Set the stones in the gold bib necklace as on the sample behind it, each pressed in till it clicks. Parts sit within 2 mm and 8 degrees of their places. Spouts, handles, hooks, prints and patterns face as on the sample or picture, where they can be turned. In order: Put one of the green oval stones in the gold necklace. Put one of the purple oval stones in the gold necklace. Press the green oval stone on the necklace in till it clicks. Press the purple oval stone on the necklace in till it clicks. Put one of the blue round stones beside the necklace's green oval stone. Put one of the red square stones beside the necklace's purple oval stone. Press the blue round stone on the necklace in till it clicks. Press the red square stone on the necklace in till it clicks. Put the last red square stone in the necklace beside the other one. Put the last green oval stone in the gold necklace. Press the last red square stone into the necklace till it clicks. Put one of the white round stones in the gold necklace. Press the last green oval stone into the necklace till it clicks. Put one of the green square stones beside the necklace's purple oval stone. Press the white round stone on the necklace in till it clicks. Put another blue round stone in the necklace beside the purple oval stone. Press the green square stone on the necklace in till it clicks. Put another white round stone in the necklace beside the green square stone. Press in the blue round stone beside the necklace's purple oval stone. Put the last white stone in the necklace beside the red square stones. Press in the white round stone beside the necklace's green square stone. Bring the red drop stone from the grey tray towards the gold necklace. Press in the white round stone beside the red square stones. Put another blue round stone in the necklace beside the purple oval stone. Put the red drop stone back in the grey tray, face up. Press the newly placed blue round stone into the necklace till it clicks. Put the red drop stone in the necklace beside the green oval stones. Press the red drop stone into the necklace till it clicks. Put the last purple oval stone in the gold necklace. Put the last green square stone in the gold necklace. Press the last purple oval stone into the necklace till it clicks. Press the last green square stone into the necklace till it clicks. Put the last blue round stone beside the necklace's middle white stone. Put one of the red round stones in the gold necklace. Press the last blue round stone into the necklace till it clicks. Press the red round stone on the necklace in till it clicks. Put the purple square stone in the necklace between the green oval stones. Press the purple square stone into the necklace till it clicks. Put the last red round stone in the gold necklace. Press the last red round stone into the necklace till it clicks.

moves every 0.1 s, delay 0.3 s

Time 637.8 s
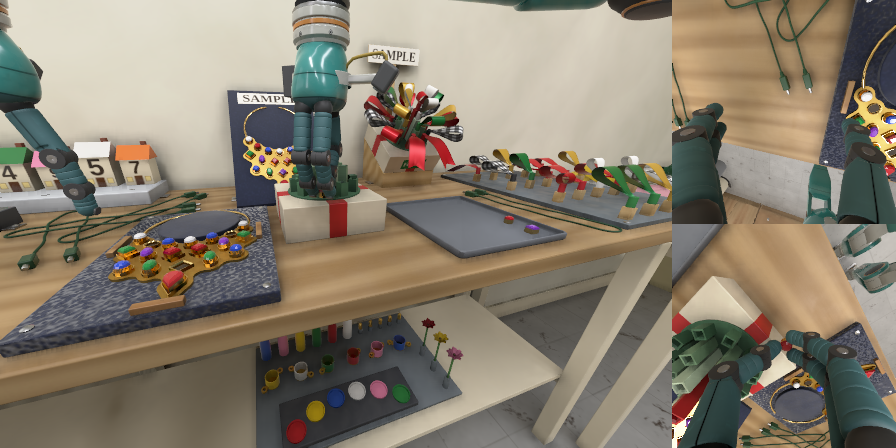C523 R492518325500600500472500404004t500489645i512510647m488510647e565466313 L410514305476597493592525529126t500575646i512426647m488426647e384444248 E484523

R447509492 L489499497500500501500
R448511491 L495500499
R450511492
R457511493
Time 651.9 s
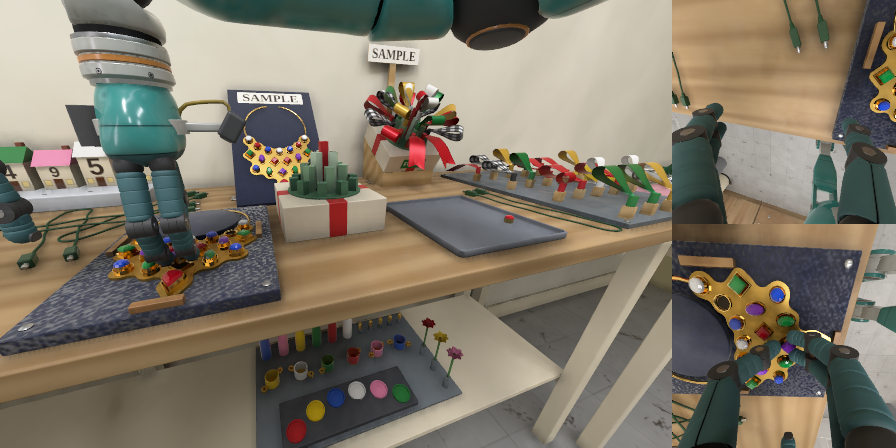C523 R457530304500600500540499408007t500488645i512511646m488512646e532473309 L415514288475597492592526529126t500575646i512426647m488426647e379442240 E484523

hold
R500502500t500502499i500499500
Rt500501500m500499500
Rt500499500i500501500m500501500
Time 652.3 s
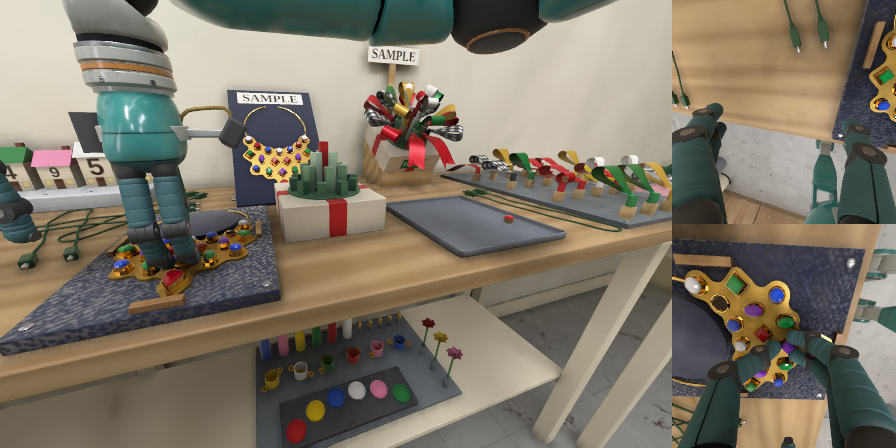C523 R457531304500600500540500408007t500488645i512511646m488512646e532474309 L415514288475597492592526529126t500575646i512426647m488426647e379442240 E484523

Rt500498500i500502500m500503500
Rt500496500i500504500m500504501
Rt500497500i500503500m500504501
hold
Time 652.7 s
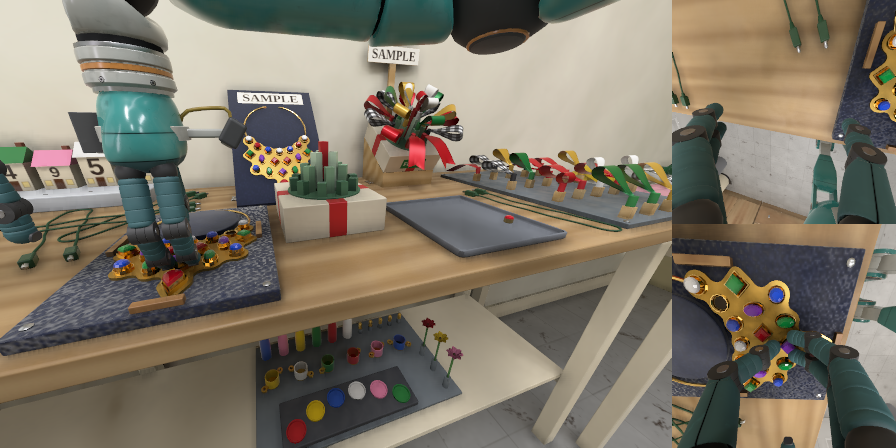C523 R457531304500600499540499408007t500487646i512511646m488512646e532474309 L415514288475597492592526529126t500575646i512426647m488426647e379442240 E484523

Rm500504501
R501500500m500505501 L501500501
R503494501 L507500502
R508488502500501500500m500501501 L514500504
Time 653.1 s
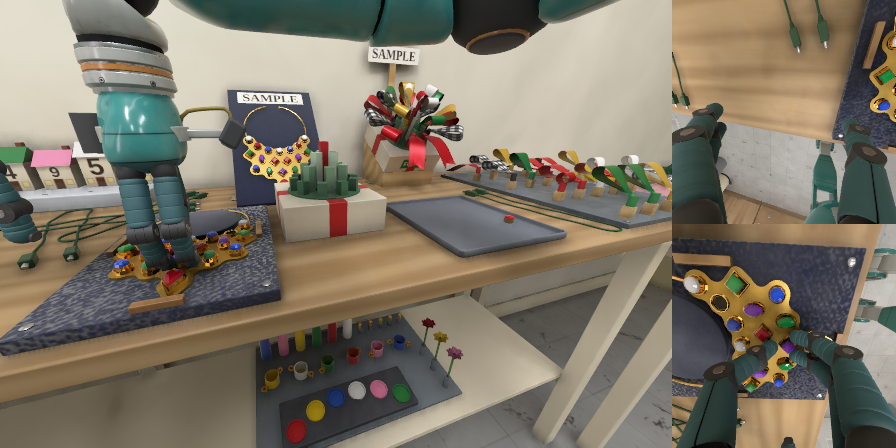C523 R457531304500600500540500408012t500484646i512514646m488513645e532474309 L415514288475597492592526529126t500575646i512426647m488426647e379442240 E484523

R523488507500502500500t500499500m500498500 L525500508
R539492512500503500500i500501500m500498500 L534500511
R548496515500504500500m500499500 L538501512
R550498516500505500500e550496507 L537503512e524499526
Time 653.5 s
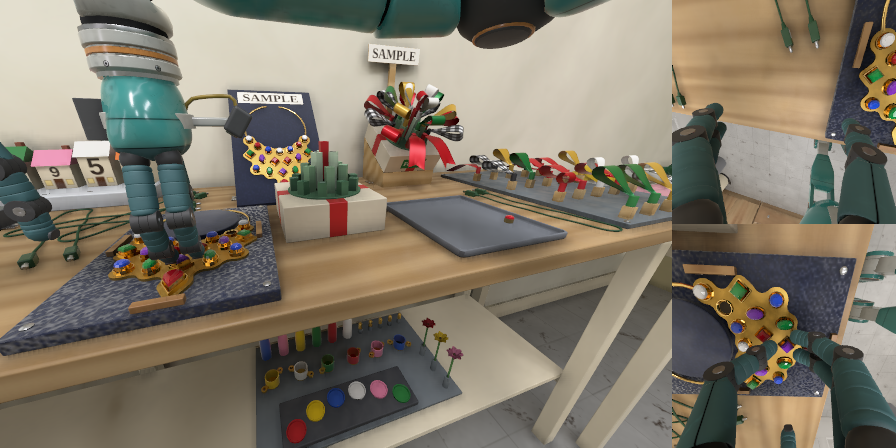C523 R460528305500600500539500408015t500484646i512515646m488517646e533472310 L419514290475597492592526529126t500575646i512426647m488426647e381442243 E484523

R550499515500504500500 L530506510
R550499515500504500500 L522507507
R550499516500504500500 L513508504
R550499517500504499500 L506507502
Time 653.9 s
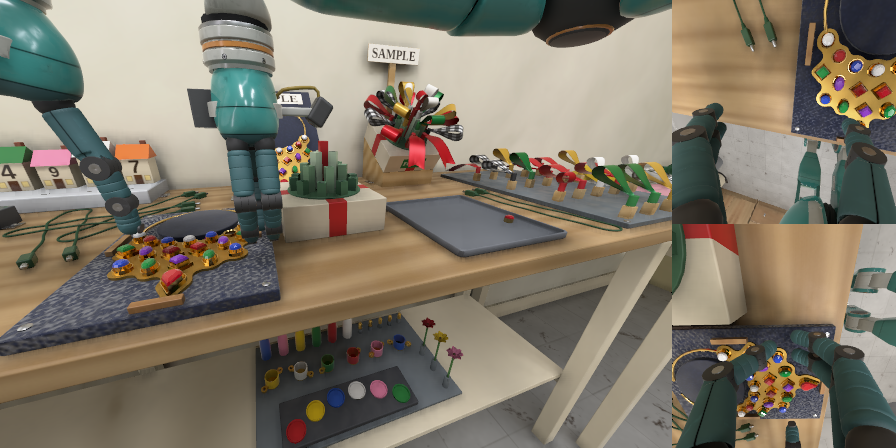C523 R480526311500600500533500406015t500483646i512515646m488516646e552471313 L434514295475596492592526529126t500575646i512426647m488426647e390442254 E484523

R550500517500505499500 L502505500
R550500516500505500500
R550500516500504500500
R550500517500504499500e540490483
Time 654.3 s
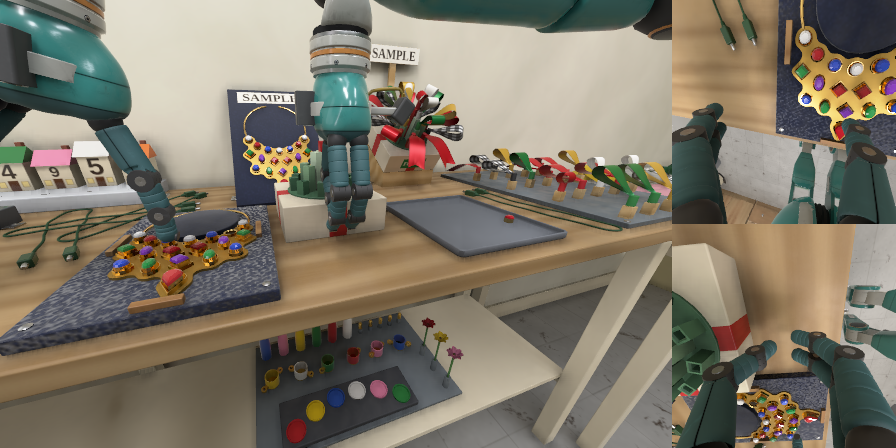C523 R499526318500600500528500404015t500483646i512516646m488516646e574470312 L439517297475596492592526529126t500575646i512426647m488426647e395444259 E484523

R550500518499504499500e538488481
R549500518500504500500
R549501518500504500500
R549500519500504500500
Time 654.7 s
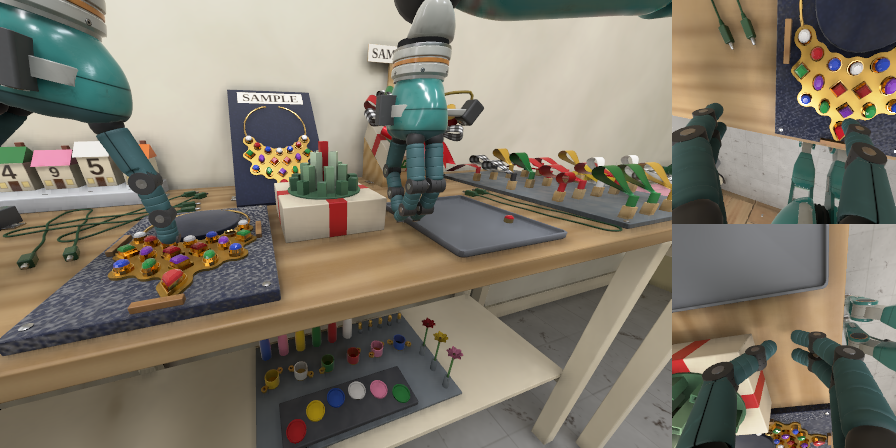C523 R521526325500600500522500402015t500483646i512516646m488516646e594468306 L439518297475597492592526529126t500575646i512426647m488426647e395444260 E484523

R549500519500505500500
R549502519500505499500
R548503518500504499500
R545505517500504500500
